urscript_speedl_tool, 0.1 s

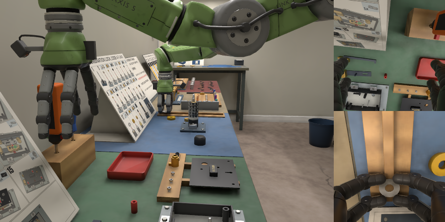R -8 297 1239, 0 100 0, -12 0 -99, 8, tips 19 -12 131, 18 13 131, -18 12 131, -18 -12 131. L -169 129 496, 0 100 0, 4 0 100, 126, tips 18 74 147, 18 -74 147, -18 -74 147, -18 74 147. Base. Camera 306, 0 23 97, 100 1 0

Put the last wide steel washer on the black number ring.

speedl(in_tool([0.000, 0.000, 0.000, 0.00, 0.00, 0.00]), a=5) # right
rq_move(251) # right
set_thumb([0.004, 0.011, -0.004]) # right
set_index([0.000, -0.018, -0.013]) # right
set_middle([0.000, -0.022, -0.012]) # right
set_ring([0.000, 0.017, -0.010]) # right
speedl(in_tool([0.000, 0.000, 0.000, 0.00, 0.00, 0.00]), a=5) # left
rq_move(0) # left
set_thumb([0.000, 0.000, 0.000]) # left
set_index([0.000, 0.000, 0.000]) # left
set_middle([0.000, 0.000, 0.000]) # left
set_ring([0.000, 0.000, 0.000]) # left
set_base([0.000, 0.000, 0.00])
